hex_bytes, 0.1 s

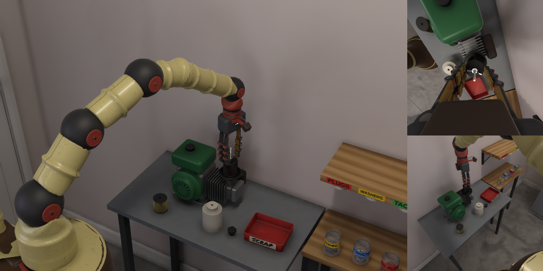R 88 1241 1657, 0 100 0, 77 0 63, 49. Camera 1483, -1 57 82, 100 1 0

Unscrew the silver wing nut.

7FE803804800802AC5A0F
